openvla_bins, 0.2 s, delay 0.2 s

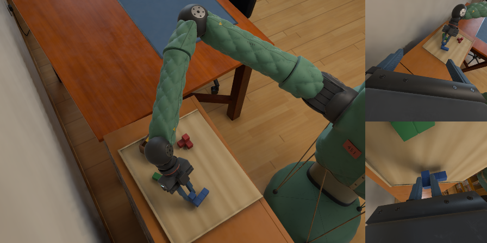R 20 241 1203, 44 73 52, 63 -67 40, 20. L 206 356 841, -72 -4 69, 48 -74 46, 110. Camera 1216, 0 -51 -86

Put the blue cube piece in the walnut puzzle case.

119 108 118 98 89 98 0 128 128 128 128 128 128 255
